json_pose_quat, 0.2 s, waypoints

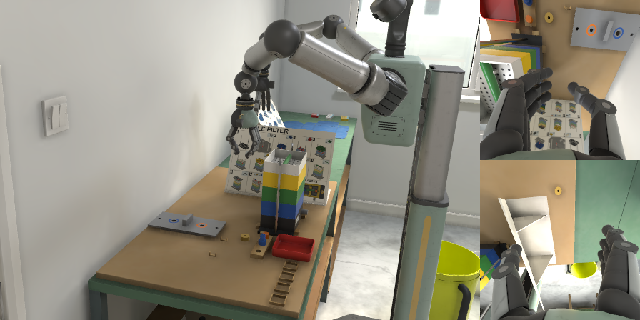R 584 -346 328, 0 -1 -100, 2 -100 1, 126, tips 0 -74 145, 23 73 147, 0 73 147, -23 73 147. L 508 164 284, -1 0 -100, 100 2 -1, 25, tips 0 22 145, 23 -20 147, 0 -21 147, -23 -21 147. Base. Camera 77 1702 739, 26 -92 -29, -96 -29 4
{"right": {"position": [0.584, -0.346, 0.328], "rotation": [0.003, 1.000, 0.009, -0.001], "gripper": 0.126, "thumb": [0.000, -0.074, 0.145], "index": [0.023, 0.073, 0.147], "middle": [0.000, 0.073, 0.147], "ring": [-0.023, 0.073, 0.147]}, "left": {"position": [0.508, 0.164, 0.284], "rotation": [0.001, -0.699, -0.715, 0.004], "gripper": 0.025, "thumb": [0.000, 0.022, 0.145], "index": [0.023, -0.020, 0.147], "middle": [0.000, -0.021, 0.147], "ring": [-0.023, -0.021, 0.147]}, "base": [0.000, 0.000, 0.000]}

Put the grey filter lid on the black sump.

{"right": {"position": [0.583, -0.346, 0.329], "index": [0.023, 0.072, 0.147], "middle": [0.000, 0.072, 0.147], "ring": [-0.023, 0.073, 0.146]}, "left": {"position": [0.555, 0.188, 0.267], "rotation": [-0.003, -0.702, -0.712, 0.000], "gripper": 0.026, "index": [0.023, -0.021, 0.147], "ring": [-0.023, -0.020, 0.147]}}
